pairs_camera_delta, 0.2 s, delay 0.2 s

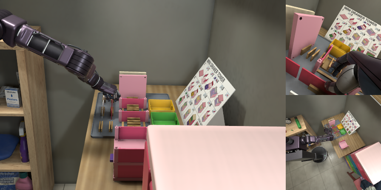R -150 21 1529, 7 76 64, 99 -11 2, 18, tips 12 24 104, 20 55 105, 6 55 105, -8 34 56, -18 33 50. Base. Camera 1525, 5 -91 -42

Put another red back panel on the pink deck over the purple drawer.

position x=-1 y=+16 z=+7 thumb thumb_x=+0 thumb_y=+0 thumb_z=+0 index index_x=+0 index_y=+0 index_z=+0 little little_x=+0 little_y=+0 little_z=+0 | base forward=+0 left=+0 turn_left=+0.0
